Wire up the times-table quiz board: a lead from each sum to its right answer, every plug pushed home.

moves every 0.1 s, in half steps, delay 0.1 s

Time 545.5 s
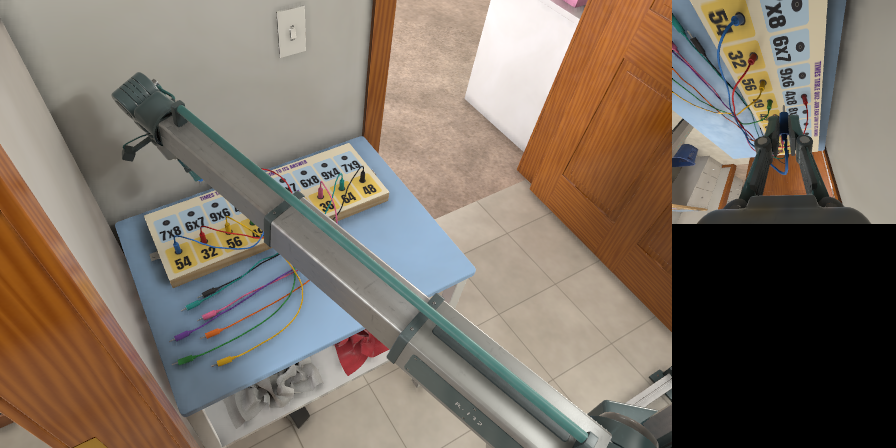C551 R425705453528595510466500594011e426655432

R494610539513498465500
R496612517511498472500
R499604506507500481500
R500582500
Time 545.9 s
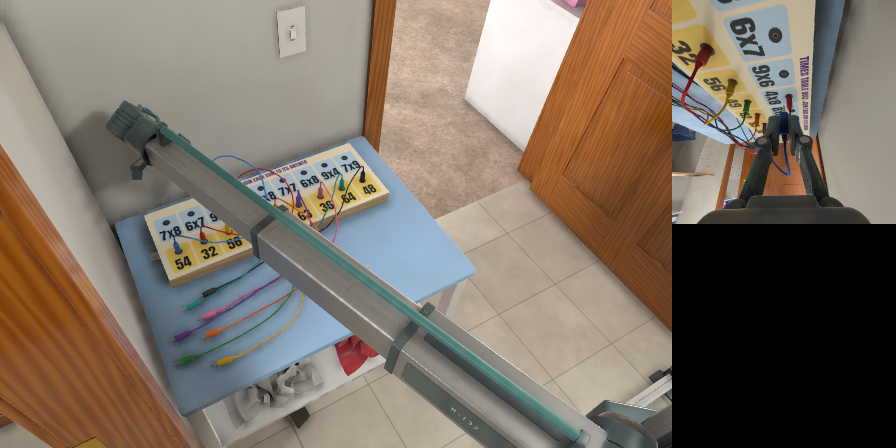C551 R424723464550584518465500594011e414676438

R500560500
R500534500
hold
hold
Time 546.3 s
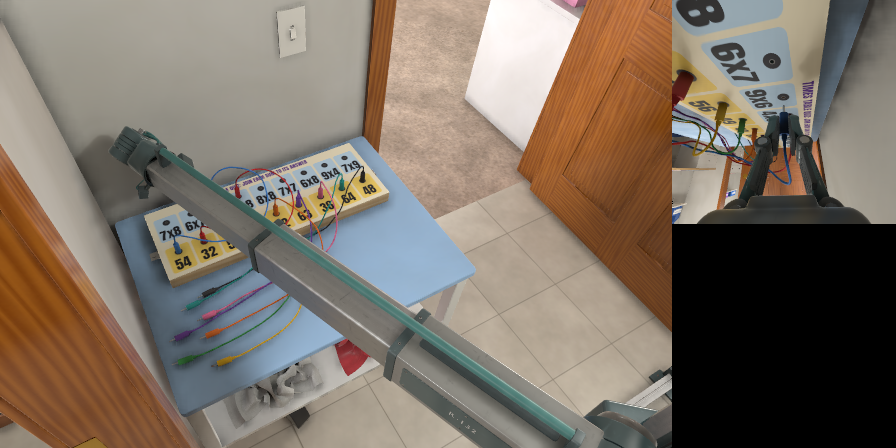C551 R424735464554582520465500594011e412688437

hold
R499508498
R499516498
R499520498
